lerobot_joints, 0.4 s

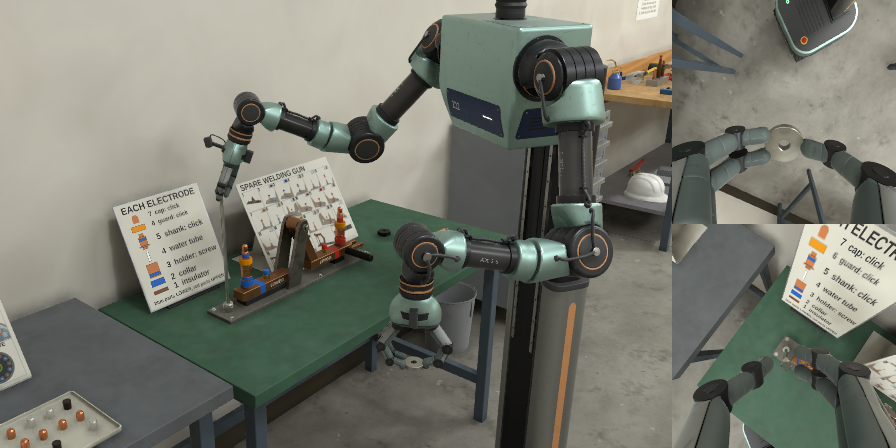R joints 28 22 86 15 -94 108, 612 -410 357, 33 -13 -94, -37 -93 0, 21, tips 0 -20 146, 12 19 147, -12 19 146. L joints -1 21 105 21 -103 -25, 412 333 236, 0 0 -100, -86 51 0, 28, tips 0 25 130, 12 -21 131, -12 -20 131. Torso joints 935. Base. Camera 906 1332 940, -31 -88 -36, -94 33 -1
{"right_j1.pos": 27.6, "right_j2.pos": 22.5, "right_j3.pos": 86.0, "right_j4.pos": 14.8, "right_j5.pos": -94.4, "right_j6.pos": 108.5, "right_grip.pos": 17, "right_thumb_x.pos": 0.0, "right_thumb_y.pos": -19.6, "right_thumb_z.pos": 145.5, "right_index_x.pos": 11.5, "right_index_y.pos": 18.5, "right_index_z.pos": 146.8, "right_middle_x.pos": -11.5, "right_middle_y.pos": 18.6, "right_middle_z.pos": 146.5, "left_j1.pos": -0.8, "left_j2.pos": 20.8, "left_j3.pos": 105.3, "left_j4.pos": 21.2, "left_j5.pos": -103.4, "left_j6.pos": -25.4, "left_grip.pos": 22, "left_thumb_x.pos": 0.0, "left_thumb_y.pos": 24.6, "left_thumb_z.pos": 129.7, "left_index_x.pos": 11.5, "left_index_y.pos": -21.3, "left_index_z.pos": 130.6, "left_middle_x.pos": -11.5, "left_middle_y.pos": -20.1, "left_middle_z.pos": 130.6, "t1.pos": 935.0, "forward.pos": 0.0, "left.pos": 0.0, "turn_left.pos": 0.0}

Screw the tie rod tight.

{"right_j1.pos": 19.3, "right_j2.pos": 34.2, "right_j3.pos": 89.2, "right_j4.pos": 40.2, "right_j5.pos": -78.4, "right_j6.pos": 78.8, "right_grip.pos": 17, "right_thumb_x.pos": 0.0, "right_thumb_y.pos": -19.9, "right_thumb_z.pos": 145.7, "right_index_x.pos": 11.5, "right_index_y.pos": 19.3, "right_index_z.pos": 146.7, "right_middle_x.pos": -11.5, "right_middle_y.pos": 18.7, "right_middle_z.pos": 146.4, "left_j1.pos": -0.7, "left_j2.pos": 20.7, "left_j3.pos": 105.3, "left_j4.pos": 21.1, "left_j5.pos": -103.4, "left_j6.pos": -25.5, "left_grip.pos": 11, "left_thumb_x.pos": 0.0, "left_thumb_y.pos": 9.4, "left_thumb_z.pos": 122.5, "left_index_x.pos": 11.5, "left_index_y.pos": -8.2, "left_index_z.pos": 124.4, "left_middle_x.pos": -11.5, "left_middle_y.pos": -7.1, "left_middle_z.pos": 124.5, "t1.pos": 935.1, "forward.pos": 0.0, "left.pos": 0.0, "turn_left.pos": 0.0}
